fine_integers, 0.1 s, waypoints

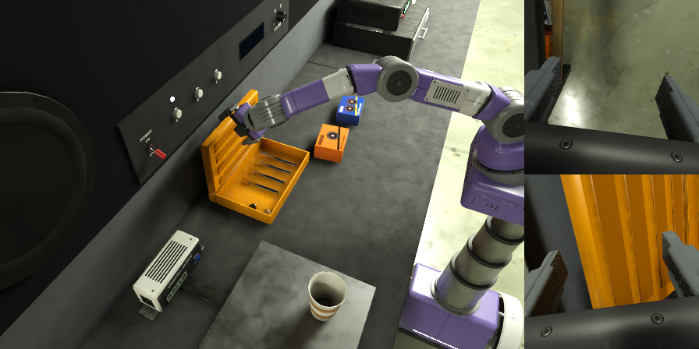R 251 -855 1146, -26 -68 -68, 0 71 -71, 94. L 362 -34 1284, 0 0 -100, 0 100 0, 94. Camera 992 -379 1873, -61 -32 -73, -45 89 -2
25075,-85531,114644,-1457,-26709,11082,9400,36186,-3378,128361,-3,31409,-12,9400

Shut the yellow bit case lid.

24291,-87575,112742,-1291,-26621,11216,9400,36181,-3439,128365,-1,31411,-1,9400
